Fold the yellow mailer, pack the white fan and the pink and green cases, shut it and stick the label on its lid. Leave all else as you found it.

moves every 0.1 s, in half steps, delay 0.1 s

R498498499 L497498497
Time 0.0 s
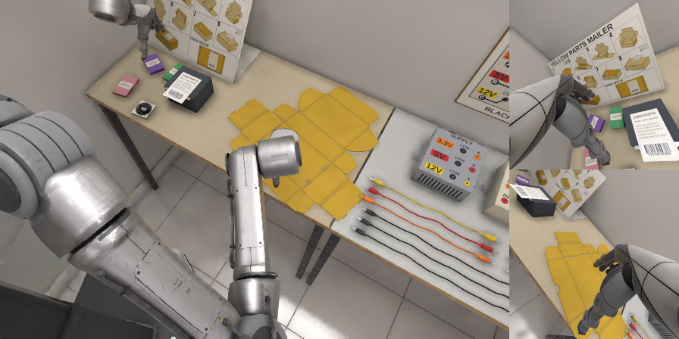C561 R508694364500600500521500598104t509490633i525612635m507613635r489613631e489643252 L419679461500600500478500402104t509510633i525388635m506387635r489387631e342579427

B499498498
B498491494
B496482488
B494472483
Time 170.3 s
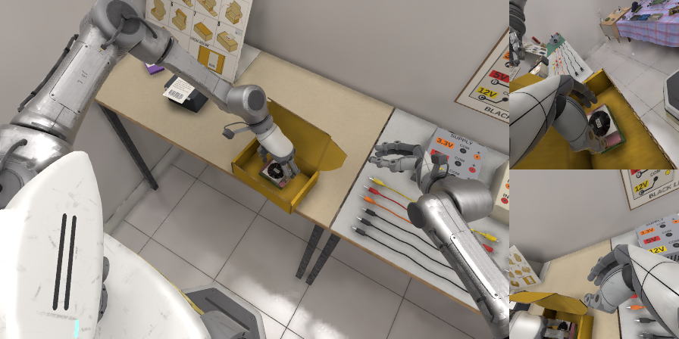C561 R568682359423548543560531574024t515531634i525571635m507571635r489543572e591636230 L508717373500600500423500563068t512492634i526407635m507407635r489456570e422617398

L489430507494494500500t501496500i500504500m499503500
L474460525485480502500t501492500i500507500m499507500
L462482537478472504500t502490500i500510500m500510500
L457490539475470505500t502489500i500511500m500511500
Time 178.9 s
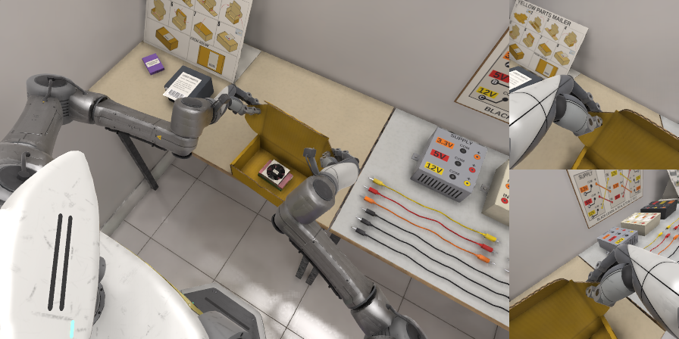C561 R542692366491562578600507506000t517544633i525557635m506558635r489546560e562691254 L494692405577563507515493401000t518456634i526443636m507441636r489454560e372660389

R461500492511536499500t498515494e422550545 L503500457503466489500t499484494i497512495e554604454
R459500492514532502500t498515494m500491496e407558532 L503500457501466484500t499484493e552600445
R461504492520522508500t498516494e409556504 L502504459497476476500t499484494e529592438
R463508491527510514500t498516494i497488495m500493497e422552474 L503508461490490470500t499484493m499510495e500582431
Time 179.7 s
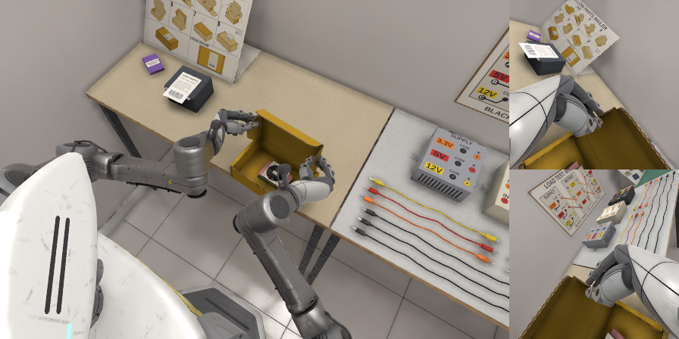C561 R531693362507538592596523483004t517542634i525561636m508563635r489546560e532711253 L493693394589538526537477410002t517457634i526440637m507438636r489454560e377694365

R466524496530484505500t502519493e449526428 L505524464501516469500t502481492e464552412
R462530487526484495500t502519493e451520420 L498530458510514474500t502481492e460546404
R462536482521486492500t502519493e447516426 L495536455512512481500t502480492e467544400
R462542482514488494500t502520492e442512435 L496542457510512486500t502480492e476540399
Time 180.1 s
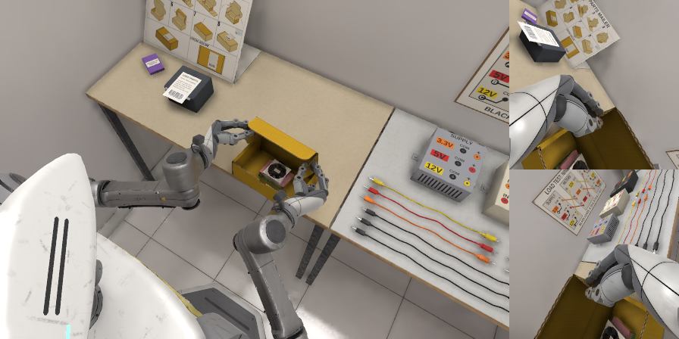C561 R527696358503519598597525492009t517541634i527564638m509568638r489546560e520717238 L489696389595520523528475407006t517458634i527439637m510433638r489454560e368705347

R467546486507486496500t502520492m497481492e448508443 L497548461504514493500t502480492e479530410
R472546489503486497500t502520492e455504449 L497548468501514496500t502480492e483520426
R476546489501486496500t502520492e459500454 L497548474501514498500t502480492e487516431
R480546490499486496500t502520492e465498458 L496548478502512501500t502479492e491514433
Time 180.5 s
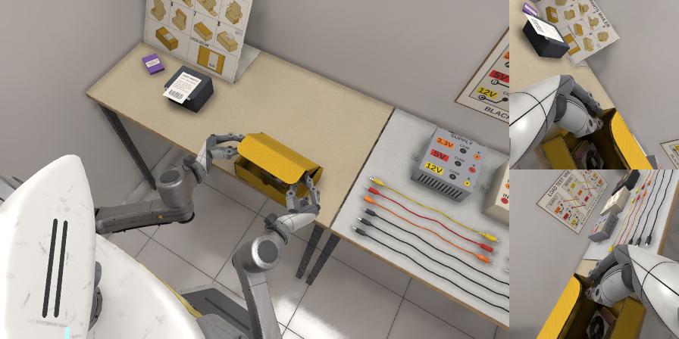C561 R523705353500514599598521497007t517541634i527565638m508563637r489546560e508719225 L486705383597514520523479405008t517460634i527439637m509433639r489454560e363711327

R493540488496490493500t500510496i497486495m499494498e483496468 L491542487505510506500t502478492e493510446
R503530482494494492500t500506498i498492497r500500501e490496472 L485536495506508508500t503477492i497512496m497516493e491504462
R506518487495496494500t500508497i498492496e493498483 L489522497t503476491i497510496m497514494e491500481
R502506494t500506498i498493497m500498499 L495510496501504502500t503475491m498511495
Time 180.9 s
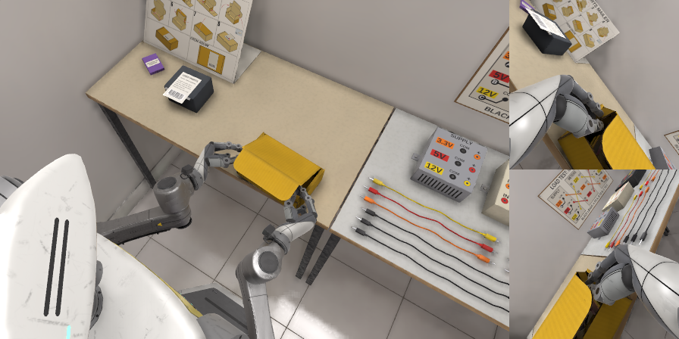C561 R521713351495517598599517502000t518548632i526557636m506553633r489546560e502719218 L483713382597517516519484403005t516463635i526443636m508439637r489454560e362714315

Rt500506498 Lt503475491
Rt500507497i498492497m500498499 Lt503475491i498509497
Rt500508497m500497499 Lt503475491
Rt500509497i498491497r500500501 Lt502475491m499510496
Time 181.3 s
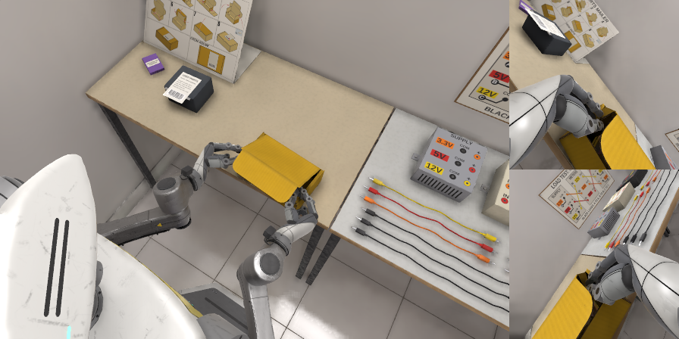C561 R521713350494518598599516503000t518549632i525557636m506553633r489546561e502719217 L483713382597518516519485403005t516463635i526443636m507439637r489454560e362714314

Rt500510496m500496498 Lt502477492i498508497m499509496
Rt500506497i498493497m500499498r500499502 Lt501490497i499503499m500504499
Rt498496500i500503499m500507500r500498505 Lt500500499i500499500m500499500
Rt497486502i501509500m501514502r500499506 Lt500501500
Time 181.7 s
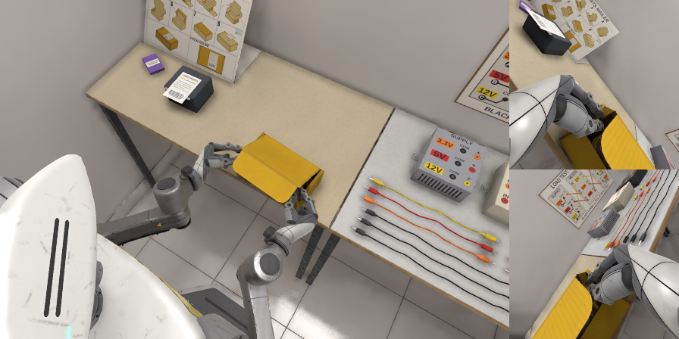C561 R521713350494518598599516503000t518549632i526557636m507554633r489546563e502719217 L483713382597518516519485403006t516463635i526443636m508439637r489454560e362714314

Rt497484503i501510500m500514503r500499506 Li500499500m500498500
Rt497484503i500508500m500513503r500499505 Lt500501500
Rt498489502m499510502 Li499498500m500497500
Rt499492501 Lt499504499i499494499m499493499r500501502
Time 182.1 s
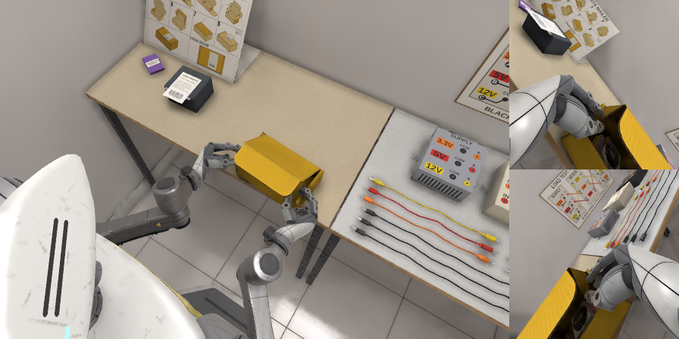C561 R521713350494518598599516503017t516534634i526568635m507566635r489544570e502719217 L483713382597518515518484403010t516466635i527441636m508438637r489454560e361714314

Rt500499500m499507501 Lt499505499i500486499m499490498r500501505
Rt500502499m500507501 Lt500503499i500489499m499490499r500503507
Rt501503500m500507502 Lt500500499i500495500m499492500r500502507
Rm500506502 Lt500498500i500501500r500501506
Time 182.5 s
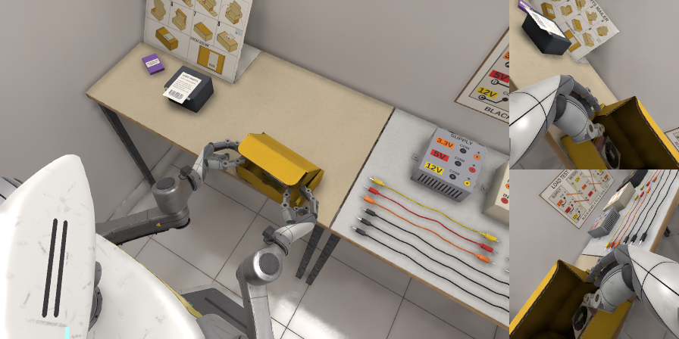C561 R521713350494518598599516503022t515531634i526569635m507569634r489544571e502719217 L483713381597518515518484403023t515469634i526429635m507431634r489456566e361714314

Ri499499500 Li500502500m499498501
Rt500501500 Li500502500r500500502
Rm500504502 Lm499499502
R496500480 L485498489e491500474
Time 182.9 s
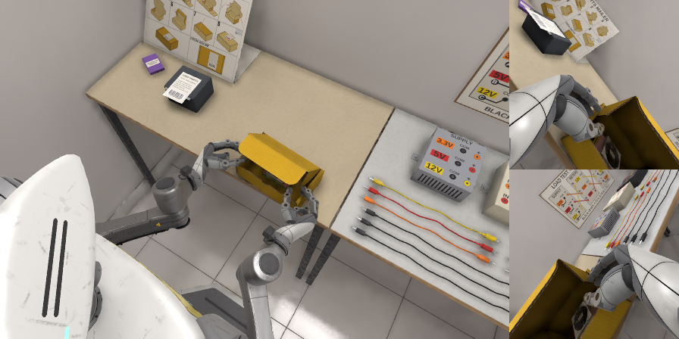C561 R521713350494518598599516503021t516532635i525569635m507570635r489544571e502719217 L483713381597518515518484403021t516468634i526431635m507429634r489457571e361714314

R489498453i500499500e458492454 L459496477m500499502e479498437
R491494434m499502501e448486436 L441492474m500501500e469494422
R499494429m499499500e458482431 L435490480m501503499e462486440
R514494433m499498500e456480437 L439492496e460482459
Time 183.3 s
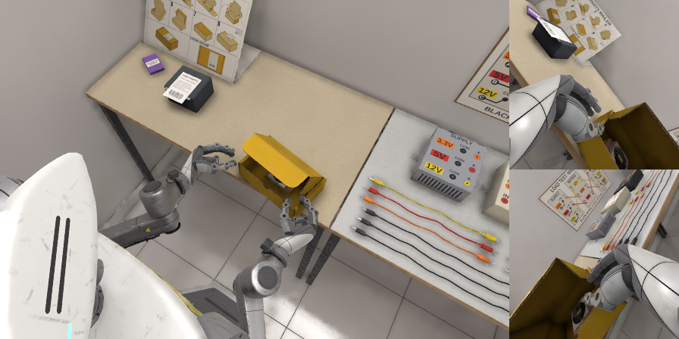C561 R520712341494518598599516503022t516532635i525568636m507573637r489544571e496717209 L474712378597518515518484403021t516468634i526432635m506429636r489457571e357713304

R524494440m500496499e446478444 L440494511e463482470
R533490445e461478451 L439492521
R540488449i500501500e475480459 L441488528
R542478471495494496500m500499499e533490474 L467478534502506507500
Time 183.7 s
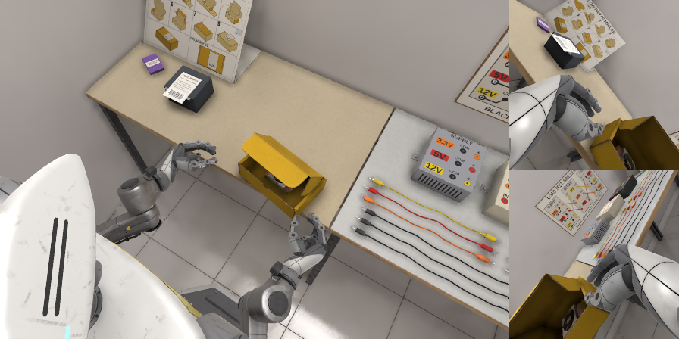C561 R525711328494518598599516503020t516532634i525568636m506570636r489544571e487713197 L461711381597518515518484403020t516468634i526432635m507431635r489457571e348708298

R540466499486486490500e611496492 L495466538506516516500
R540460518479478485500e658494508 L513458541508522523500
R539460524477476487500e670482518 L517458541509524526500
R537458524477476487500e668468526 L516458538509526526500
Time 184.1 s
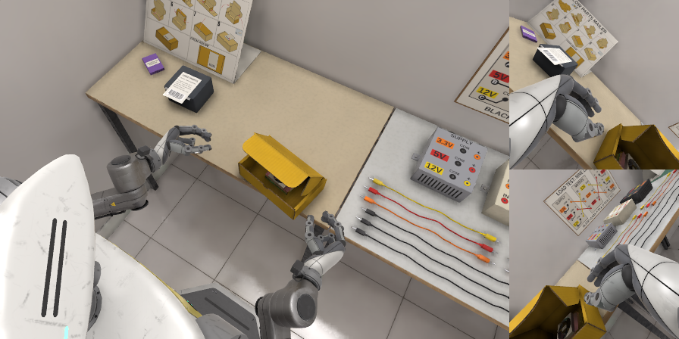C561 R533704328484529594599510514020t516533634i525569636m506569635r489544571e506711194 L459704389596529504507490401020t516468634i526432635m507431635r489457571e336698320

R533456521477476485500e670448531 L514456538509526526500
R534456519477476485500e667430534 L514456538511524526500
R536458519477476487500 L514456538509524526500
R537456522477476487500 L516456538509524526500
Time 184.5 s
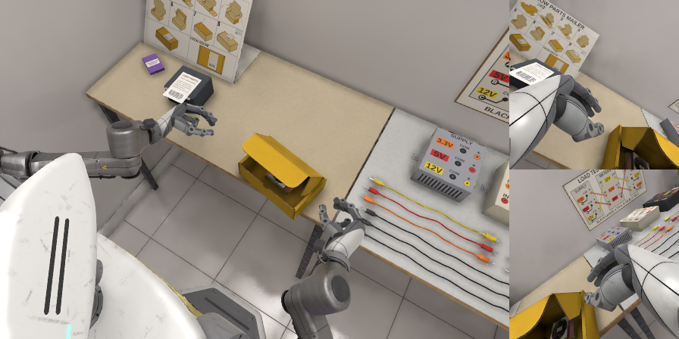C561 R540696333472546584595503530020t516533634i525569636m506569635r489544571e541701200 L463697397588546490491497401020t516468634i526432635m507431635r489457571e331677351

R535456521477474485500 L514456538510526524500
R533456521477474485500 L514456536510526524500
R533456521477476485500 L514454536509524526500
R525468514485484489500 L508466528507516519500
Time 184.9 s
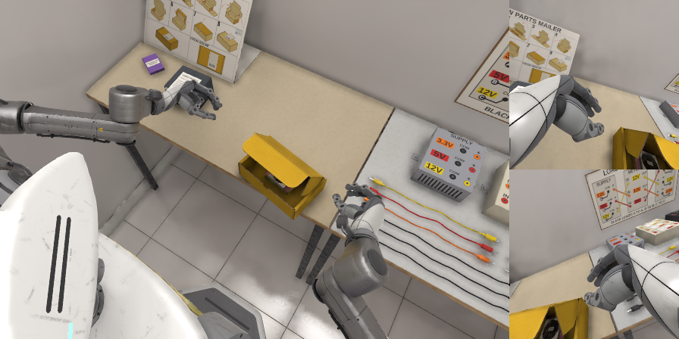C561 R547688338463562569588500547020t516533634i525569636m506569635r489544571e567681208 L466688404576562478473500404020t516468634i526432635m507431635r489457571e334651371

R511484503493494496500 L501484511
R499494498498498499500 L496494499501502502500
hold
hold
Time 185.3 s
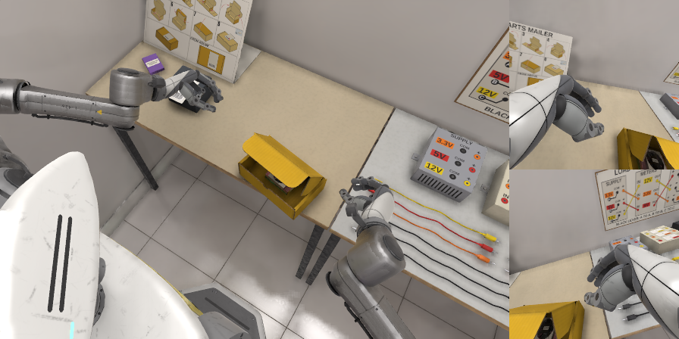C561 R550685339462567564586500552020t516533634i525569636m506569635r489544571e575671211 L466686407570567476468500405020t516468634i526432635m507431635r489457571e336640377

R501500498 L502500499
hold
hold
L501498496
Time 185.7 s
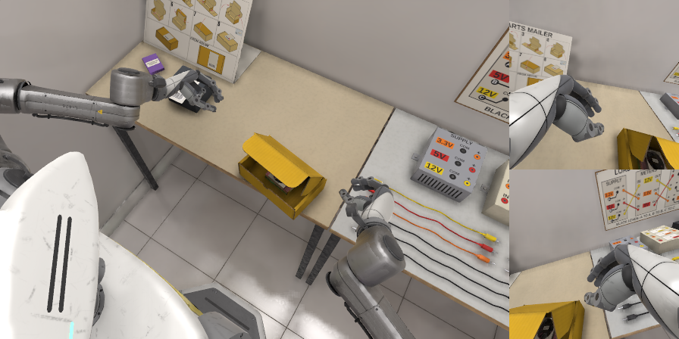C561 R550685339462567564586500552020t516533634i525569636m506569635r489544571e575671211 L466686407570567476468500405020t516468634i526432635m507431635r489457571e337640377

hold
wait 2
Rt500498500i501503501m500501500
Rt498487502i501515503m501509502r500498509
Rt495472502i500531502m500522503r499502531
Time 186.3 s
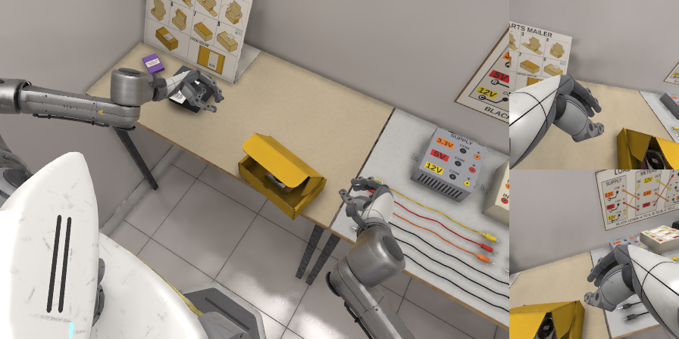C561 R550685339462567564586500552021t516532634i525570636m506569635r489544571e575671211 L466686407570567476468500405020t516468634i526432635m507431635r489457571e337640377

Rt494464499i499534499m500536501r499534555
Rt496471496i499525496r500564549
Ri499514497m500521497r501560526
Rt499493498m500510498r500538504
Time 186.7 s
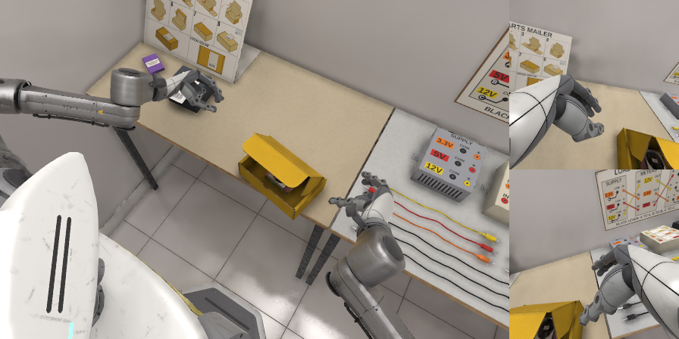C561 R550685339462567564586500552092t510497635i525606636m507603637r488574628e575671211 L466686407570567476468500405020t516468634i526432635m507431635r489457571e337640377

Rr500515498
R498498499t500502501i500498501m500500499r500503499 L501500498
R478484512496496501500t501508501i500493501m500495500r500495499 L507506498505510497500
R448464532490490505500t502511501i500490501m500492500r500491500e531480576 L516516501514522494500
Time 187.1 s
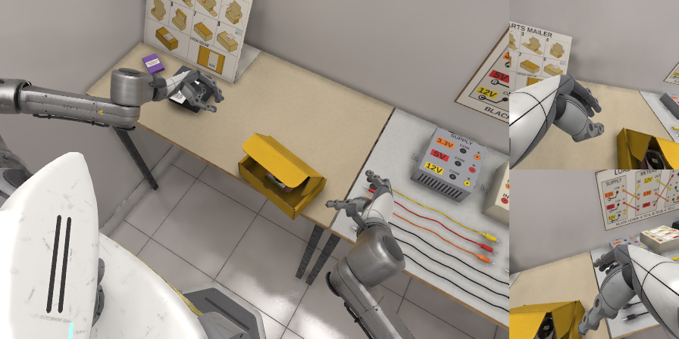C561 R550685339462567564586500552104t509490633i525612635m507612635r489611632e575671211 L467686407570567476468500405020t516468634i526432635m507431635r489457571e337640377

R431452548486484506500t502511500i500491500m500490500r500490500 L522522504519528493500
R426452553484482506500t502509499m500490500r500490500 L522524504517530493500
R424464557484484506500t501503500i500495499m500495500r500495500 L523522501517530493500
R425480561484484506500t500503500i500498499m500495500r500496500 L521522498519530493500
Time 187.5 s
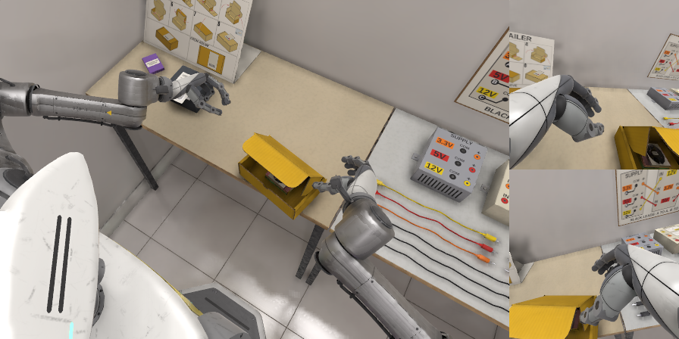C561 R537677348453570554580508559080t511504634i525600636m507601635r489599631e581667231 L471690407568567470451512414020t516468634i526432635m507431635r489457571e340645378

R428494566486484506500i500497499m500496500e495488622 L523520499519532491500
R429502568486484506500t500503500i500501500m500499500 L523522501517532493500
R430512567486484506500t500510500i500496501m500498500 L525522501519530493500
R429522562488486505500t500499500i500498500m500499500r500501500 L525520501519530493500
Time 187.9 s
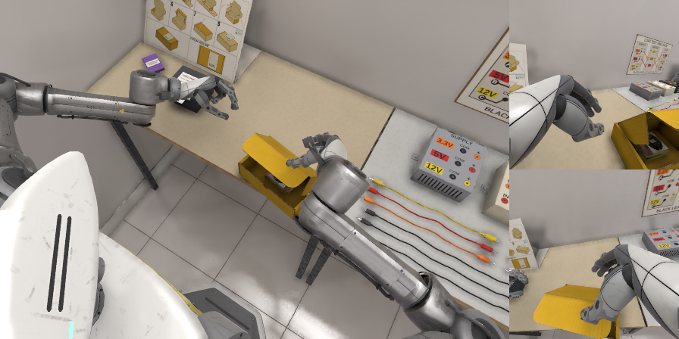C561 R521676361445574539573519566074t511507634i525597635m507596635r489596631e580666257 L476695407564568464433526430020t516468634i526432635m507431635r489457571e346648381

R432538551493492504500t500498500r500501500 L523520501519530493500
R436554539r500500499 L525520499517530493500
R458546523r500499500 L525520499517530493500
R484522506502500501500 L527520500519530493500
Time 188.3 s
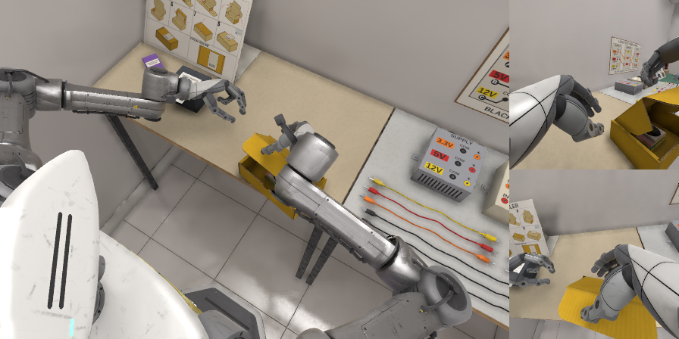C561 R506684373440574530567526570071t512508634i525595635m507595635r489596631e572670274 L481701408559570459422538451020t516468634i526432635m507431635r489457571e355650386

L527520500519532493500
L527520500519532493500
L527518500519530493500e561518514
L527516502519530493500e565518513
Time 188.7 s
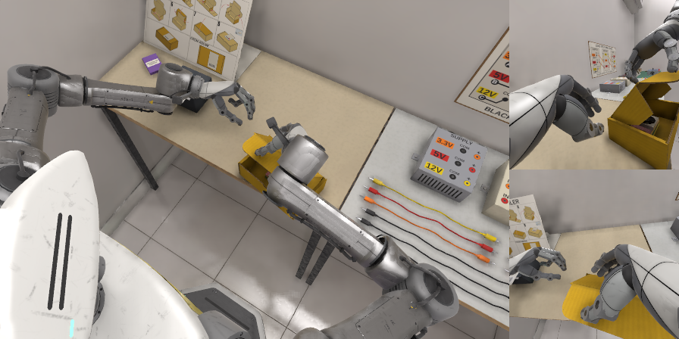C561 R503687374440574530567525570072t511507634i525595635m507595635r489595631e570673275 L486706408553572456415547476020t516468634i526432635m507431635r489457571e366653390

R499498498 L529516502519530493500
L530516503518530495500
L531516501518530495500
L531514501519532493500
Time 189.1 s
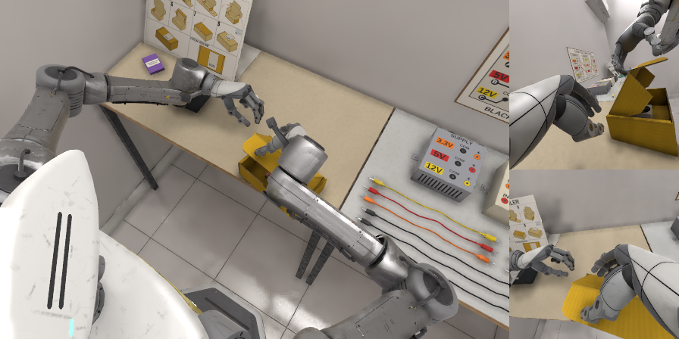C561 R503687374440574531567525570072t511507634i525595635m507595635r489595631e569673275 L492710409547576455416553502020t516468634i526432635m507431635r489457571e380656393

L529516500519530493500
L530514503519530493500
L532516499518530495500
L535518496518530495500
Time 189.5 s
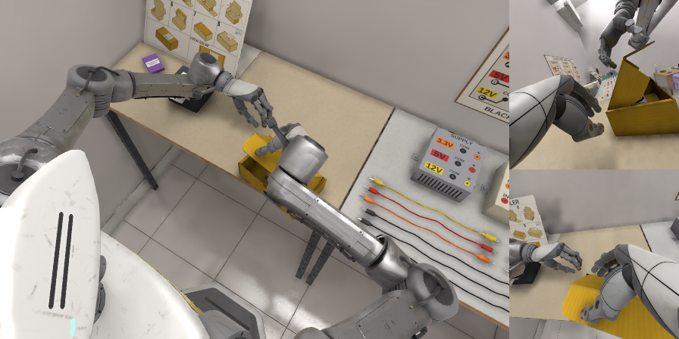C561 R503687374440574531567525570072t511507634i525595635m507595635r489595631e569673275 L498714410541579455422556528020t516468634i526432635m507431635r489457571e396658394

L542522486519530493500
L551524476519530493500
L559530457514522496500
L563532437508512500500
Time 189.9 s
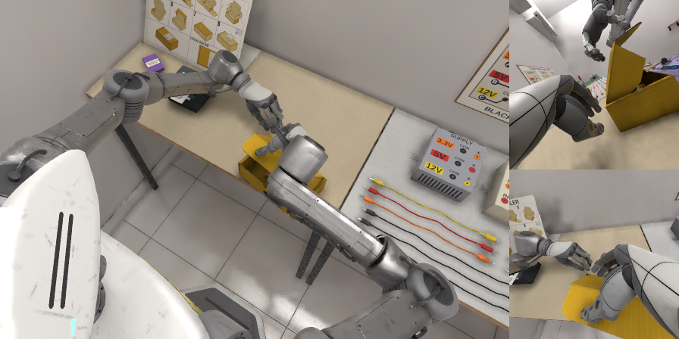C561 R503687374440574531567525570072t511507634i525595635m507595635r489595631e569673275 L507719408536583457434555551020t516468634i526432635m507431635r489457571e417661390

L546526437
L521510452
L501502475
L497500491501500498500
